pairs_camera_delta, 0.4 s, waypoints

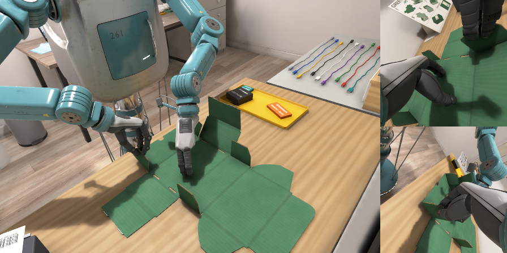R -146 70 711, 24 87 44, 71 -46 52, 0, tips 17 40 124, 21 53 125, 4 53 125. L -11 103 736, 8 80 59, 2 -60 80, 67, tips 14 -5 124, 21 -87 125, 4 -87 125. Base. Camera 537, -8 -80 -60

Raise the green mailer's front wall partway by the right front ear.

R: position x=+25 y=+12 z=-25 rotation rx=+5.4 ry=-3.6 rz=+3.8 grip=+1 thumb thumb_x=-1 thumb_y=+14 thumb_z=-5 index index_x=-1 index_y=-11 index_z=-4 middle middle_x=+0 middle_y=-5 middle_z=-2 | L: position x=+2 y=+8 z=+10 rotation rx=+0.3 ry=-0.1 rz=-0.1 grip=-1 thumb thumb_x=+1 thumb_y=-2 thumb_z=+0 index index_x=+0 index_y=-1 index_z=+0 middle middle_x=+0 middle_y=-1 middle_z=+0 | base forward=+0 left=+0 turn_left=+0.0
